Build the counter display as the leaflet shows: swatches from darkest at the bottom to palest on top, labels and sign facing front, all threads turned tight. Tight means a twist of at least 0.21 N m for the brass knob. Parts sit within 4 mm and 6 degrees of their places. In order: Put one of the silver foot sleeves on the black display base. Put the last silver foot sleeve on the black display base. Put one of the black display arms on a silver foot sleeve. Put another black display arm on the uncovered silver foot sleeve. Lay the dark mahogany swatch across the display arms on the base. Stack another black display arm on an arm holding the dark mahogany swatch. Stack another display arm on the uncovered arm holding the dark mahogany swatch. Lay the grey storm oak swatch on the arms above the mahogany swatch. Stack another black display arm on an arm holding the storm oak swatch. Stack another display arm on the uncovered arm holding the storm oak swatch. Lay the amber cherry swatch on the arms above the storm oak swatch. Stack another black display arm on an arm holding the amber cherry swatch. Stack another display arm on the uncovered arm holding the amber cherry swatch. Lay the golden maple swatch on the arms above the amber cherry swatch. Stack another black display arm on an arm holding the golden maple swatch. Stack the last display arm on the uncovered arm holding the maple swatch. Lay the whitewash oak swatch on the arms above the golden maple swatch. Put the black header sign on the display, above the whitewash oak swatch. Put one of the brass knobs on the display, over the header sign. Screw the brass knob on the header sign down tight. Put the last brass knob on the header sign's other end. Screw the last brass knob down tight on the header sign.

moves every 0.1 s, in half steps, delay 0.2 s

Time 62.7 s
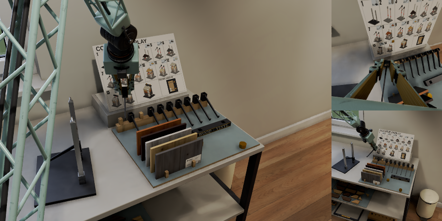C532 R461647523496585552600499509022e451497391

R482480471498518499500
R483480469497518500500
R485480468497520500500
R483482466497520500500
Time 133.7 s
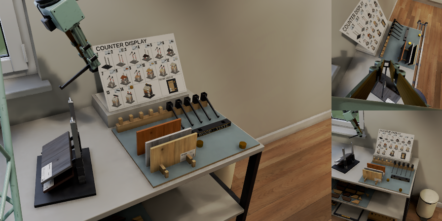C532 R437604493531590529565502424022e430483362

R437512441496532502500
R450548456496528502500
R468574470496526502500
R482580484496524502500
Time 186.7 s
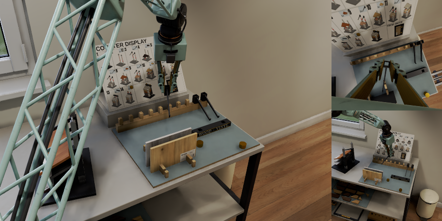C532 R503651537498597525600500507022e472517415

R436464419493538502500
R436464419493538502500
R436464419493538502500
R438464421493538502500
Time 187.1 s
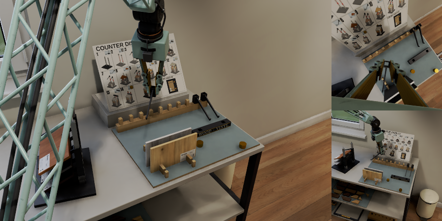C532 R489643520504597525598501480022e461503400

R438464421493538502500
R436464419493538502500
R434464418493538502500
R434464418494538501500
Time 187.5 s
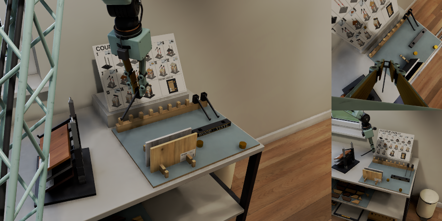C532 R476636503510597522589501454022e451493385

R434462418494538501500
R434462418493538502500
R434464418493536502500
R434464418495534503500
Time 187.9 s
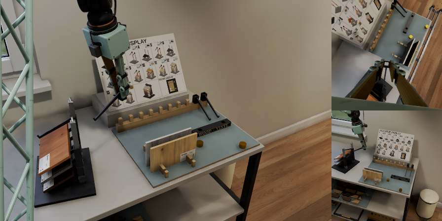C532 R462629486515597518573501431022e443486370

R433464417495534503500
R434466415495532503500
R433470417493530502500
R435476421493526502500
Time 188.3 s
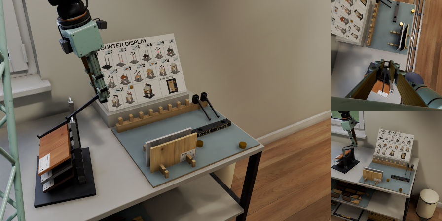C532 R448621469518597514553502415022e437481355

R440484428495522503500
R453500443493516505500
R467514461493512505500
R482522481495508503500
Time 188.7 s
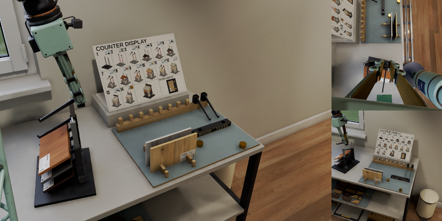C532 R435616452521597510536502407022e434478341

R494520495
R499512502
hold
hold
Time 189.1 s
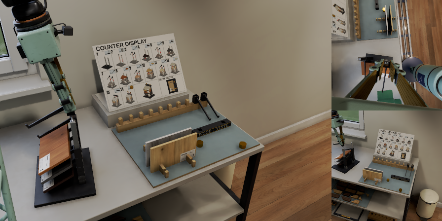C532 R430620447520598506531500405022e433478341

hold
hold
R500510500
R500520500
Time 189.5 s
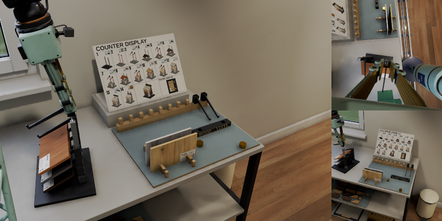C532 R430620447519598506531500405022e433478342

R500526500501500498500
R500524500
R500524500
R500528500
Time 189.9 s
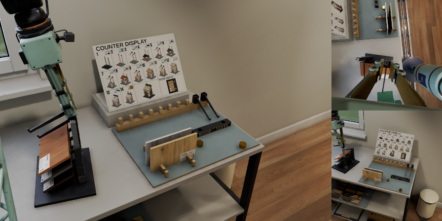C532 R430624447520598506530500405022e432478343

R500542500
R500560500
R500574500
R500580500
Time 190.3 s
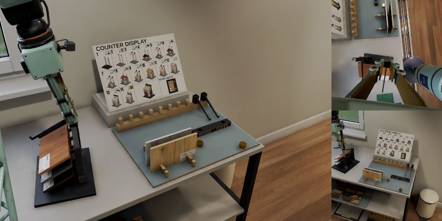C532 R431632447520598506530500405022e432479347

R500570500
R498556499
R498536499
R500526500
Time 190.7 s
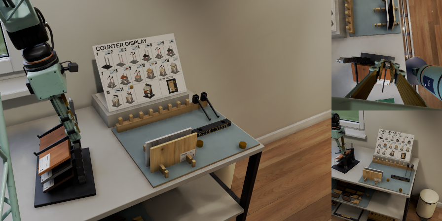C532 R431647447520598506530500405022e430482358

R500512500
hold
hold
R500502500500500500510
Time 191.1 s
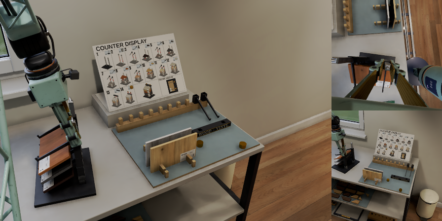C532 R431652447520598507531500405022e429483362

R500502500500500500509
hold
R500500500
hold
hold
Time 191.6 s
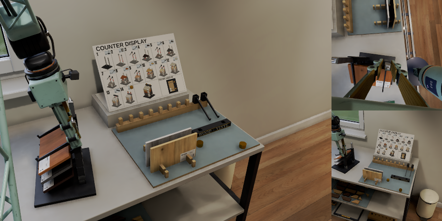C532 R431652447520598506531500405031e429483362

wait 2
R496480499
R492456497
R488426496500500503500
R490410497498498503500
R492402497495496506500
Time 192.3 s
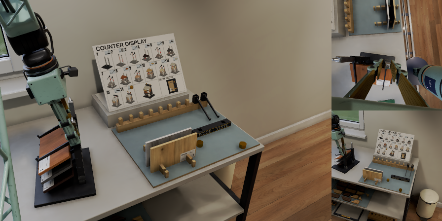C532 R430648446520598507531500405031e429482358

R498406499495496506497
R518426506495496506500
R539448515496496505495
R569480526495496506500
